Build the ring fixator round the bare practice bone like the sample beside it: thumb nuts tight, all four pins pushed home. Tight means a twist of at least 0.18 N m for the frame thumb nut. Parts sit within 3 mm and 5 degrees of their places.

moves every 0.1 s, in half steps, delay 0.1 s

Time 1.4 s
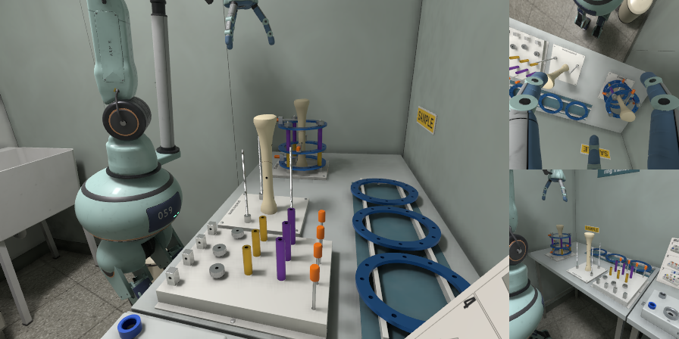C519 R493477471501600500545500589142t500418647i571541647m429541647e409432457

hold
R500492500
R500478500e498480501
R502466499499500498500e496460502
R505466497e495454503
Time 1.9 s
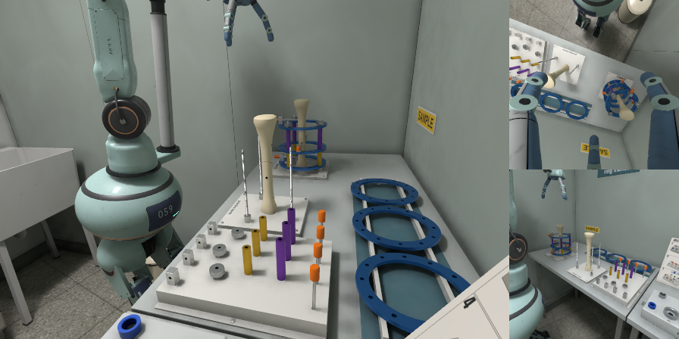C519 R492471471502600500545500589142t500418647i571541647m429541647e408428458

R504484498501500502500e499470503
R498496501
R495502503
hold
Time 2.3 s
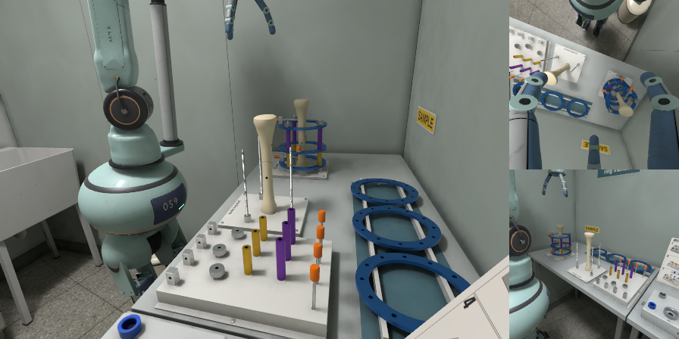C519 R493470471501600500545500589142t500418647i571541647m429541647e408424458

hold
hold
B502500503
B509499516
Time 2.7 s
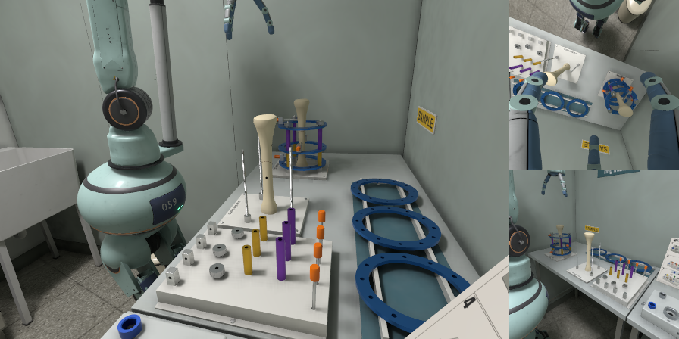C519 R493470471501600500545500589142t500418647i571541647m429541647e408424458

B518498534
B526497547
B528497550
B523497542
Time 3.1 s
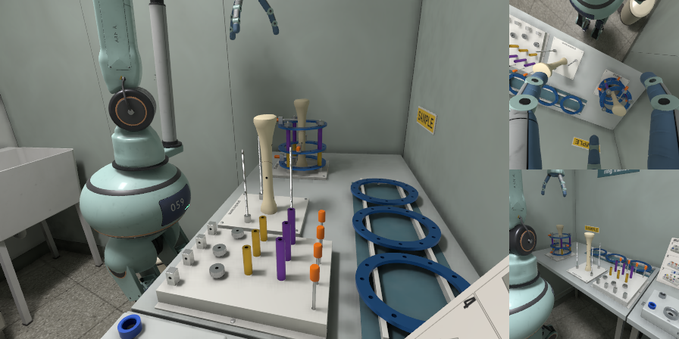C519 R499470476501600500534500594142t500418647i571541647m429541647e417424453

B514498526
hold
hold
hold
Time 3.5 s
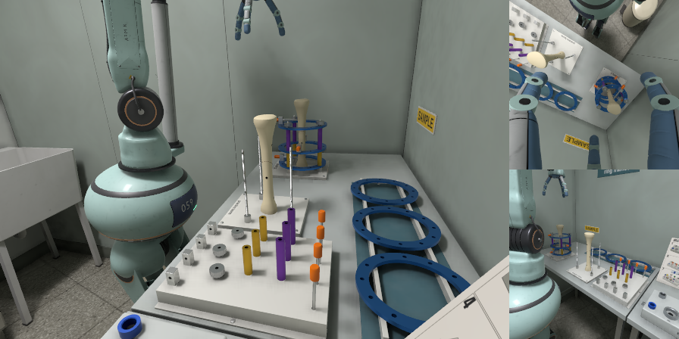C519 R501470479501600500529500596142t500418647i571541647m429541647e420424451

hold
hold
hold
hold
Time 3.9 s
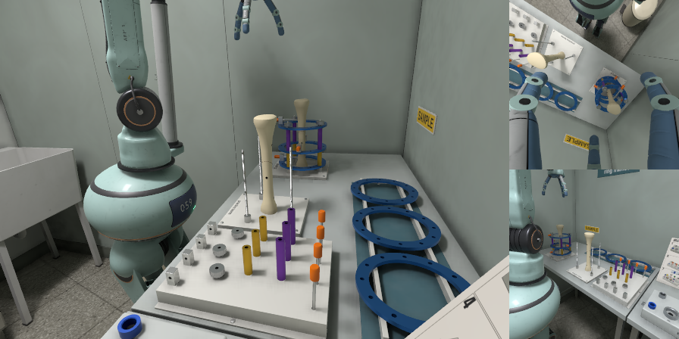C519 R501470478501600500530500596142t500418647i571541647m429541647e420424451

R507510497500502500500t500505500i495497500m505497500
R520526491500506500500t500512500i490494500m510494500
R539548484500512500500i490494500m510494500
R552566475499516498500t500509499i491495499m509495499
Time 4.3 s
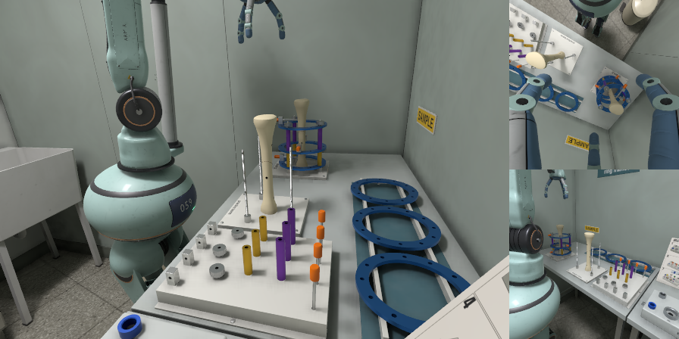C519 R506475477501600500534500594126t500428647i562535647m438535647e423424452

R561576471499520498500t500506500i491495500m509495500
R563578470499524498500t500506500i490495500m510495500
R565580469499526498500t500506500i496498500m504498500
R565580469501526497500t500507500i496498500m504498500
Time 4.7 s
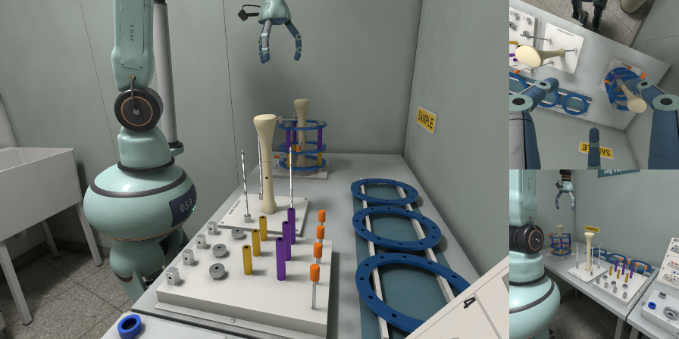C519 R520492470501600500550500587106t500436647i552530647m448530647e434426454

R565580469501526497500t500501500i499499500m501499500
R565580469498526496500t500505501i487492500m513492500
R568580470498528496500t500501500i498499500m502499500
R568582470500532496500t500502500i498499500m502499500
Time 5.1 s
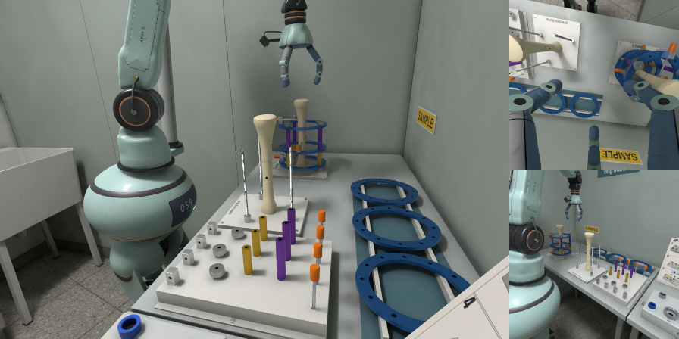C519 R534510463502600499566499575092t500441647i545526647m455526647e448430455

R568580470500532496500t500502500i505503500m495503500
R567580468501534497500t500502500
R568580470501534497500
R569582472500536496500
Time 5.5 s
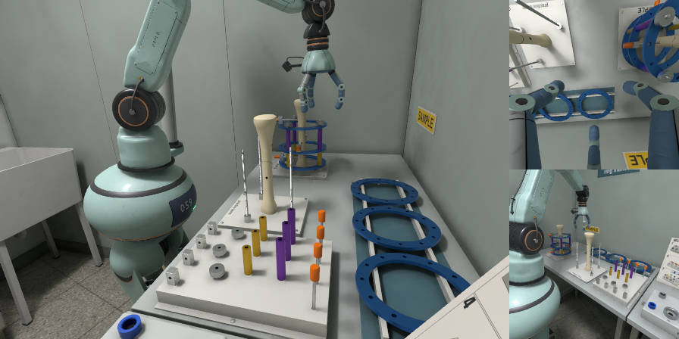C519 R549528457503600500583498556098t500443647i549528647m451528647e465438454

R569580472500538496500
R566580471500538496500
R569582472500540496500
R569582472500542496500
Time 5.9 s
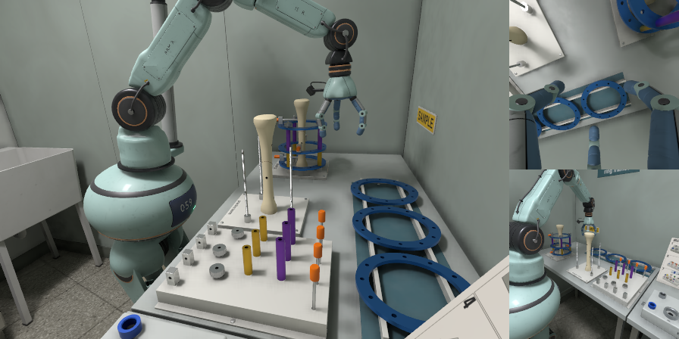C519 R564545451505600499595496530098t500443647i549529647m451529647e480450452

R569582474500542496500
R568580475502542495500
R568580475502544495500
R566580476502546495500
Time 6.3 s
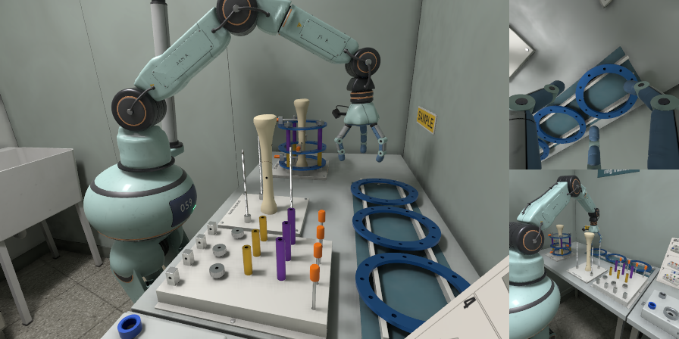C519 R578563445506600498600494498098t500443647i549529647m451529647e495467449

R559570479502540495500
R548556484500534496500
R534538488501524497500
R521524492501514497500
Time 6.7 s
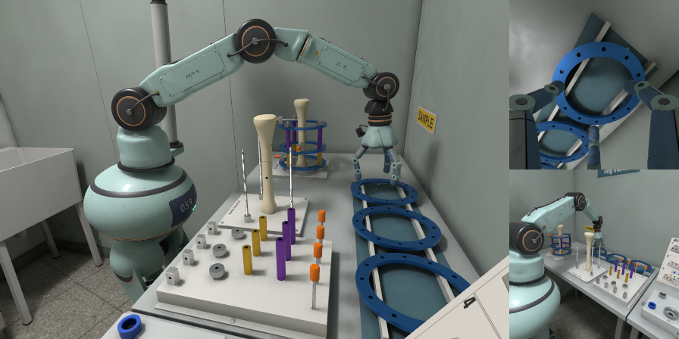C519 R589576441508600497596492473098t500443647i549529647m451529647e503483447

R509510496
hold
R501500502
hold
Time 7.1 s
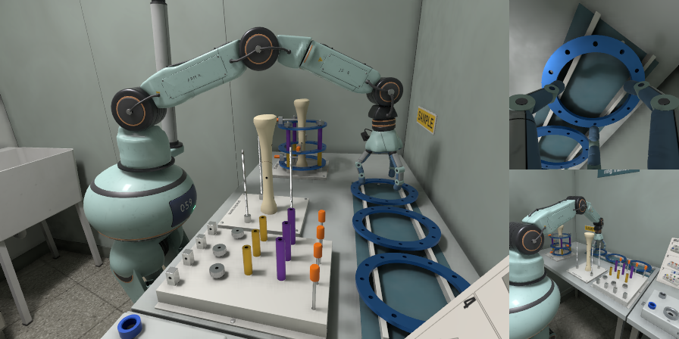C519 R590577441508600497595491470098t500443647i549529647m451529647e504485447

hold
hold
R500512504
R502524508
R499528507
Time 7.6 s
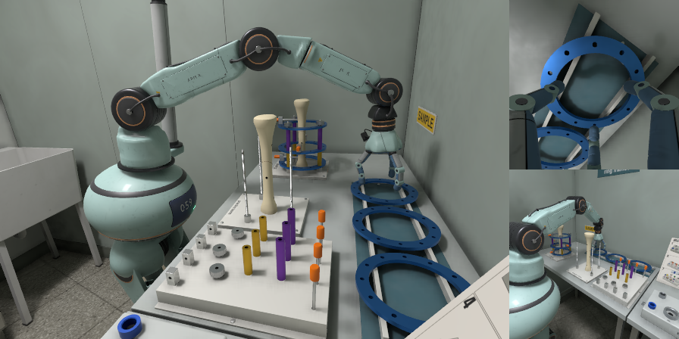C519 R590578441508600497595491470098t500443647i549529647m451529647e504486447

R494524505501500502500
R488520503503500505500
R488518503504500509500
R492520502502500510500
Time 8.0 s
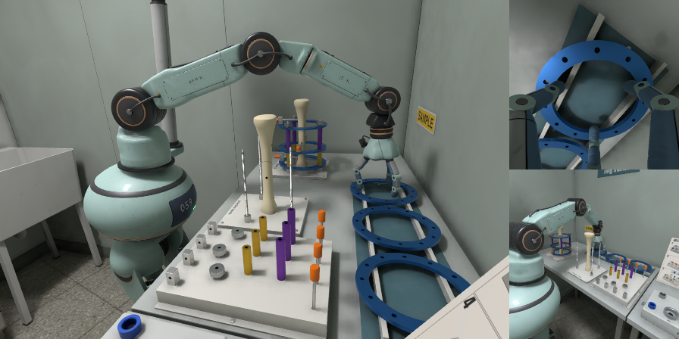C519 R589584442506600499595494470097t500444647i549529647m451529647e505490448

R498520501502500508500
R500514500
R500504500501500502500t500492499i505503499m495503499
R498500501t500478499i517510499m485509500
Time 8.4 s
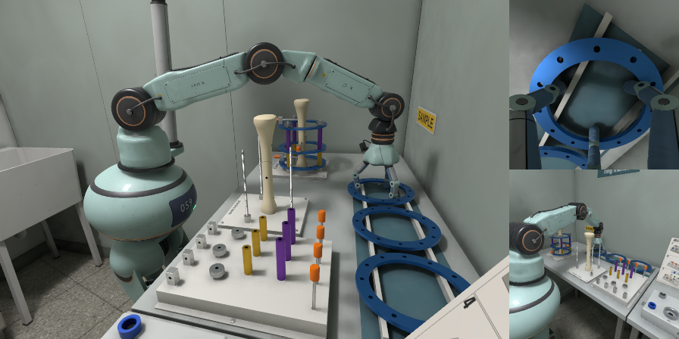C519 R588588443501600500596499470098t500444647i549529647m451529647e506494447

Ri517510499
Rt500478497i519512498m483510499
R498504501t500476494i521514495m482512496
Rt500474493i523517493m479514494
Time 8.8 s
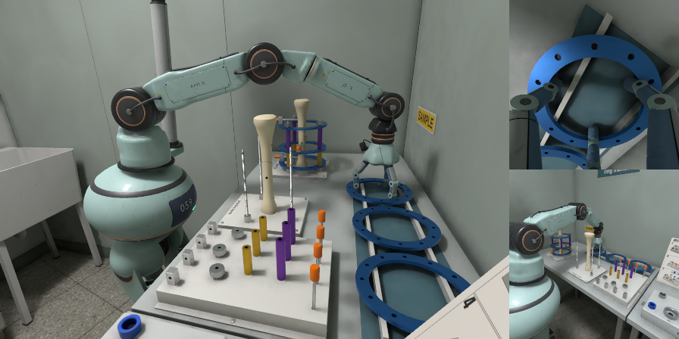C519 R588587443501600500596499470104t500439649i552528650m448528650e506494447

Rt500473492i525518491m477516492
Rt500472491i527520490m475518491
Rt500471490i529522488m473520489
Rt500470490i531524487m471521488
Rt500468489i533525484m469523486
Rt500466489i534527482m466524484
Rt500465488i536528480m464525482
Rt500464487i538529478m462527480
Rt500463487i540531477m461528479
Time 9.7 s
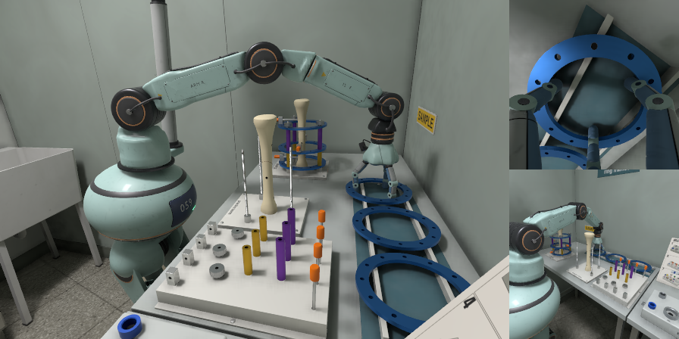C519 R587587443501600500596499471104t500440648i553529650m447529650e506494447

Rt500462487i542532475m459529477
Rt500460486i543532474m457529475
Rt500459485i543532473m457530474
Rt500458484
Ri544532473m457530474
Rm456530474
Rt500458485m456530473
Rt500456485
hold
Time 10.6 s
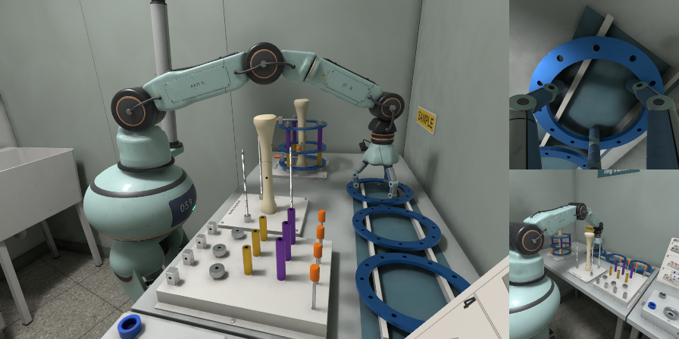C519 R587587443500600500596500470105t500443648i553532651m446532650e506494447

Ri544529473
hold
Rm456528473
Ri545528473
hold
hold
R500502500
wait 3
R500492500i545528473
R499480498
R494470496499502498500
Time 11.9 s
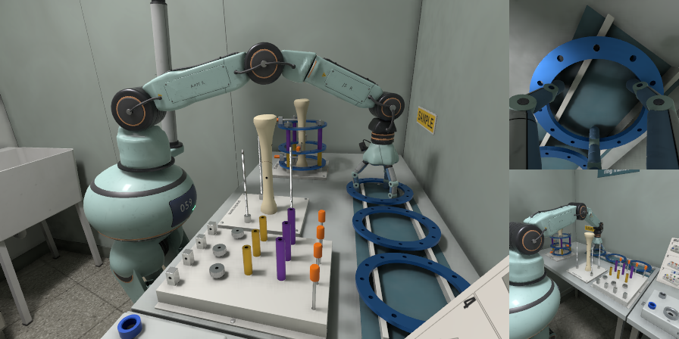C519 R587586443500600500596500470105t500443648i553532651m446532650e506492447

R482468495500506500500m455527473
R466452489500510500500i545527473
R448434485500512500500
R439418483500514500500t500457486
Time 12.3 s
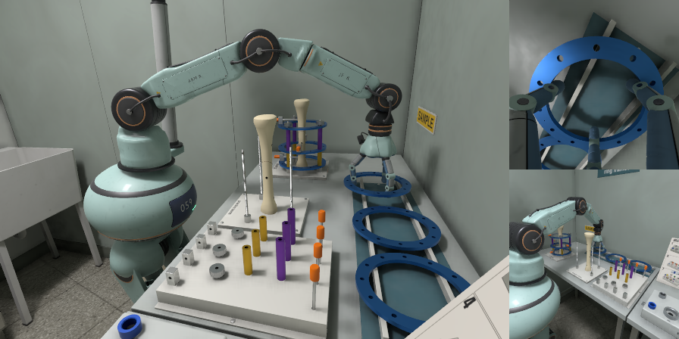C519 R582578441501600500594499465105t500442648i553531651m446531650e500478446

R434414482500516500500t500457485
R434410482501518502500
R438410485501516502500
R439410489499514503500t500456485
